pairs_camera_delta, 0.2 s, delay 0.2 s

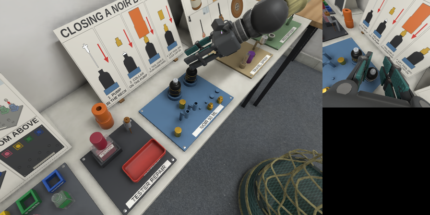R 106 -167 601, -74 31 60, 11 -82 56, 32. Base. Camera 524, -2 -56 -83

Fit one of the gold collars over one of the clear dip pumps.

position x=+21 y=+17 z=-15 rotation rx=+0.0 ry=-0.9 rz=-1.4
